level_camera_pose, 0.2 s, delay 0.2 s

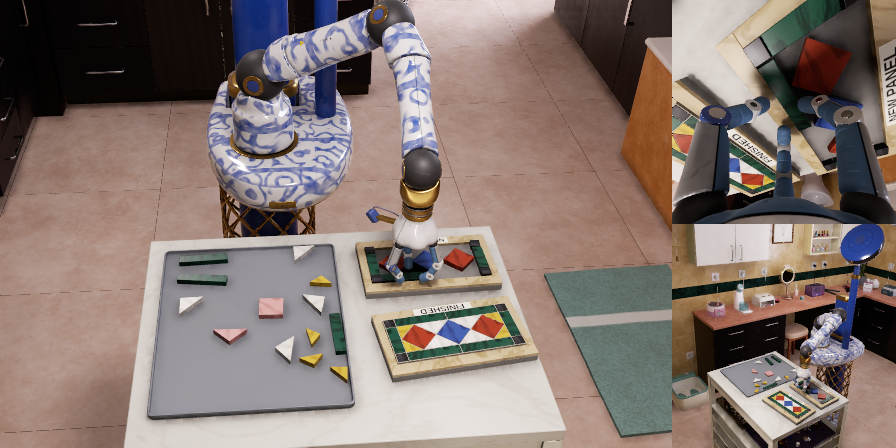R 165 1135 1320, -1 100 0, 81 1 59, 37, tips 0 -27 147, 23 14 147, -23 13 146. Base. Camera 2001, 1 61 79, 100 -1 0
R541784580499600500581501559037t500500500i500500500m500500500 B500500500

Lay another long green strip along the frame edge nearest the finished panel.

R527777580499600500582501558042t500498500i502501500m498502501
